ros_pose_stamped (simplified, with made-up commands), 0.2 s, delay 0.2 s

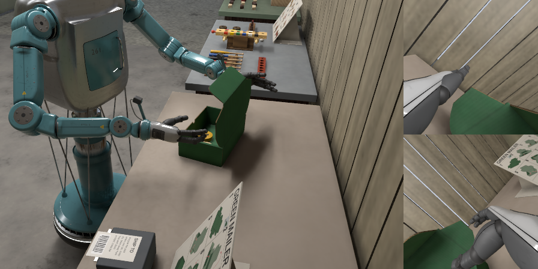R 618 -174 184, 46 88 -8, 88 -47 -6, 87, tips 15 -4 124, 21 98 125, 4 98 125. L 682 183 179, 56 -83 -5, -83 -56 8, 30, tips 56 -104 74, 27 -144 97, 4 -153 102. Base. Camera 1067 -1066 777, -36 77 -53, 90 44 3
right_pose: {position: {x: 0.6181, y: -0.1740, z: 0.1842}, orientation: {x: -0.638, y: -0.363, z: -0.571, w: 0.369}}
right_gripper: {position: 0.0869}
right_thumb: {thumb_x: 0.0148, thumb_y: -0.0043, thumb_z: 0.1241}
right_index: {index_x: 0.0213, index_y: 0.0977, index_z: 0.1251}
right_middle: {middle_x: 0.0044, middle_y: 0.0976, middle_z: 0.1249}
left_pose: {position: {x: 0.6824, y: 0.1829, z: 0.1790}, orientation: {x: 0.651, y: -0.317, z: 0.595, w: 0.348}}
left_gripper: {position: 0.0296}
left_thumb: {thumb_x: 0.0559, thumb_y: -0.1036, thumb_z: 0.0742}
left_index: {index_x: 0.0267, index_y: -0.1437, index_z: 0.0968}
left_middle: {middle_x: 0.0039, middle_y: -0.1528, middle_z: 0.1024}
base: {forward: 0.0000, left: 0.0000, turn_left: 0.000}

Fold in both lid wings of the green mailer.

right_pose: {position: {x: 0.6192, y: -0.1733, z: 0.1845}, orientation: {x: -0.634, y: -0.349, z: -0.579, w: 0.376}}
right_thumb: {thumb_x: 0.0149, thumb_y: -0.0043, thumb_z: 0.1241}
right_middle: {middle_x: 0.0045, middle_y: 0.0974, middle_z: 0.1250}
left_pose: {position: {x: 0.6823, y: 0.1828, z: 0.1789}, orientation: {x: 0.651, y: -0.317, z: 0.596, w: 0.348}}
left_gripper: {position: 0.0293}
left_thumb: {thumb_x: 0.0559, thumb_y: -0.1036, thumb_z: 0.0743}
left_index: {index_x: 0.0265, index_y: -0.1429, index_z: 0.0977}
left_middle: {middle_x: 0.0040, middle_y: -0.1529, middle_z: 0.1022}
base: {forward: 0.0000, left: -0.0001, turn_left: 0.000}
